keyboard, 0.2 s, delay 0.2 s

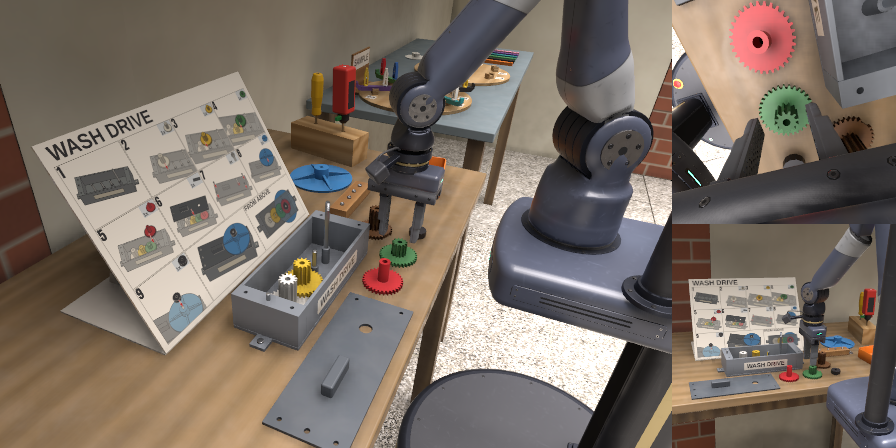R 126 430 710, 0 100 0, -92 0 40, 44. Base. Camera 493, 2 51 86, 100 -4 0

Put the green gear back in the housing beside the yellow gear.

> d1 f1 w1
